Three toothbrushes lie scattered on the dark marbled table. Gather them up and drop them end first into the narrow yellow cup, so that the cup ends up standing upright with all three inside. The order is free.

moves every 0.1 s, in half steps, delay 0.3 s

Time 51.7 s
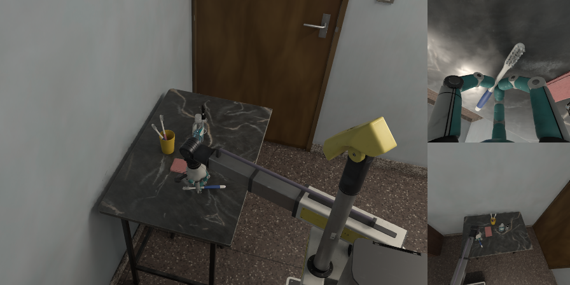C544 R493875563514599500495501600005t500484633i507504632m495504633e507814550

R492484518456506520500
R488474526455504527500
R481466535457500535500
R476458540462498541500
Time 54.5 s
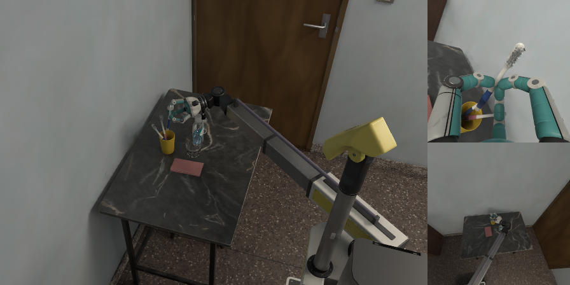C544 R457822623410512459457479588005t500484633i507504632m495504633e528814627

R490544495510500480500
R487550492511500477500
R484552491510500475500
R484552491512500474500t500506497i493496495m507494494
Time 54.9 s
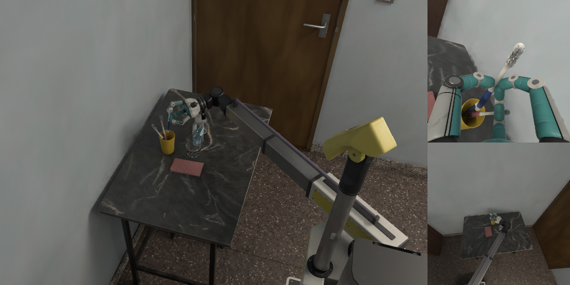C544 R457826622411519459456480587005t500484633i507504632m495504633e527814627

R484548491511500477500t500505497i494497496
R484542491510502480500i494497495
R487532494507502483500
R490524497506500487500
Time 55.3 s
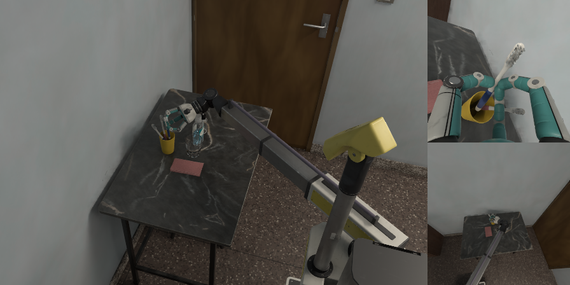C544 R453838621416538461452481586005t500484633i507504632m495504633e522814624

R495512498
hold
hold
R500500500
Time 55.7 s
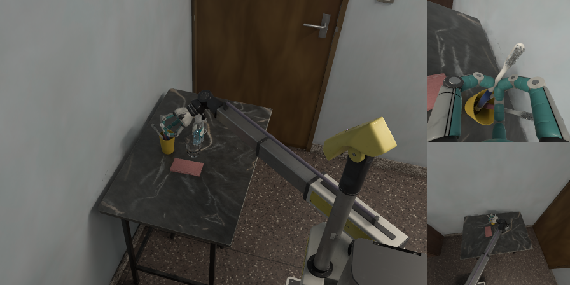C544 R451844620420548464451482585005t500484633i507504632m495504633e516814622

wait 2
Rt500503498i497498498m503497497
Rt500499500i499500500m501500500
Ri501500500m499500500
Rt500499500i501501500
